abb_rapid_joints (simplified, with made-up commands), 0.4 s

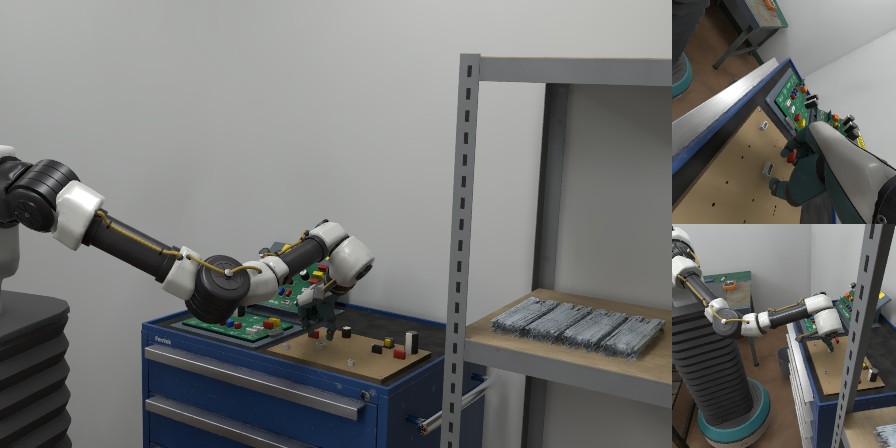R joints 28 53 68 87 -87 -96, 481 -515 37, 34 -5 -94, 25 97 4, 20, tips 15 23 124, 15 71 125, 6 43 74, -10 40 66, -21 39 60. Torso joints 452. Base. Camera -1160 -1129 590, 93 33 -18, 34 -94 3
MoveAbsJ [27.9,53.0,68.4,86.7,-86.9,-95.6], v10, fine, tool0;
g_MoveTo 19.9;
Set_thumb [15.4,22.5,124.3];
Set_index [15.4,71.4,125.5];
Set_middle [5.9,43.5,74.2];
Set_ring [-9.6,40.2,65.7];
Set_little [-21.3,39.0,59.8];
Set_torso [452.1];
Set_base [0.0,0.0,0.0];

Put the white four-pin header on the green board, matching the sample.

MoveAbsJ [27.5,52.8,67.7,86.6,-86.2,-96.8], v20, fine, tool0;
g_MoveTo 20.2;
Set_thumb [15.7,22.9,124.3];
Set_index [15.0,70.4,125.5];
Set_middle [5.8,43.6,74.4];
Set_ring [-9.7,39.9,65.0];
Set_little [-20.7,38.9,59.1];
Set_base [0.0,0.2,0.0];
